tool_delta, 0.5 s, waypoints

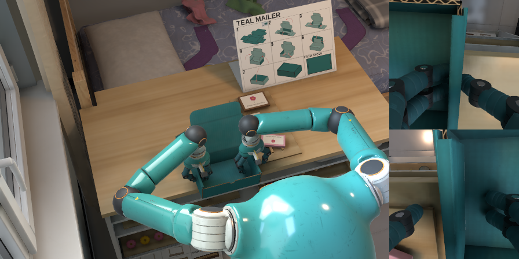R 162 1549 1131, 11 99 5, -94 12 -30, 66, tips 0 -42 145, 12 41 146, -12 42 147. L -41 1533 1065, 0 100 0, -95 0 -30, 4, tips 0 12 143, 12 -10 145, -12 -10 145. Base. Camera 2374, -3 76 64, 100 3 0

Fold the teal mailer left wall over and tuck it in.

R501497514505501501504t500500500i500511501m500495501 L500499512500500500496t500494498i500502499m500502500
